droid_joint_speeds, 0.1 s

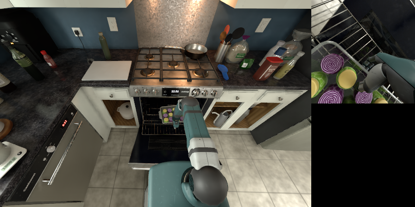R joints 1 85 72 18 173, 623 -19 521, 65 7 -75, -75 -9 -66, 46, tips 15 20 125, 24 81 125, 6 82 125. Torso joints 592. Base. Head 0 50. Camera 17 173 1539, 64 0 -77, 0 -100 0

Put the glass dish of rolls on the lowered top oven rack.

[0.00, -0.15, 0.18, -0.03, 0.00, 0.55, 0.000, 0.000, 0.000, -0.004, -0.019, 0.001, 0.002, -0.016, 0.001, 0.001, 0.000, 0.000, 0.00, 0.00, 0.00]
